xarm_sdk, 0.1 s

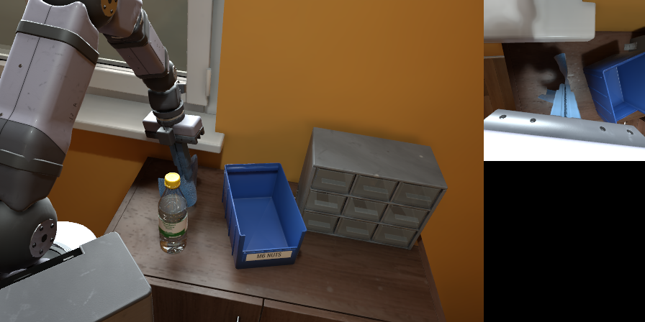R 296 -384 108, -11 -18 -98, -83 -53 19, 2. Camera -328 -14 738, 59 -52 -62, -59 -80 10
arm.set_servo_cartesian([295.7, -383.9, 108.4, 169.2, -5.1, -56.2])
arm.set_gripper_position(13)

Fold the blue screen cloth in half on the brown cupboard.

arm.set_servo_cartesian([288.3, -387.3, 108.5, 171.9, -5.4, -56.4])
arm.set_gripper_position(2)
